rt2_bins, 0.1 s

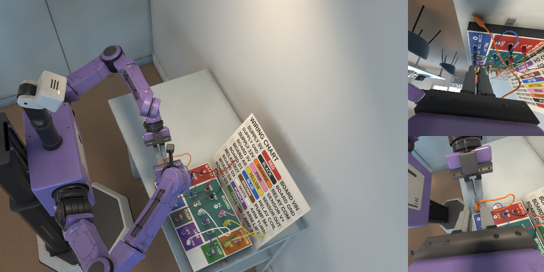R 405 -171 222, 0 70 -71, 100 0 1, 22. L 408 -128 165, 0 -71 -71, 100 0 0, 10. Base. Camera 256 -811 1454, 22 49 -84, 95 -32 6

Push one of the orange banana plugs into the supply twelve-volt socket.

0 128 123 133 128 128 128 194 128 131 134 128 128 128 255 128 128 128
